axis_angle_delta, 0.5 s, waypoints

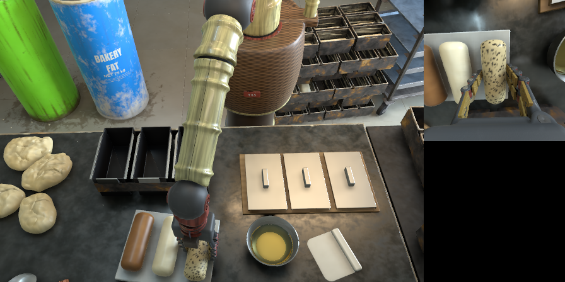R 815 -115 41, -1 0 -100, 5 100 0, 60. Camera 1139 -6 946, -60 -10 -80, -11 99 -4

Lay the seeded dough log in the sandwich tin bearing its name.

position: 0.0 0.0 0.0; rotation: -0.99 0.14 0.06 0.3; gripper: 4.2
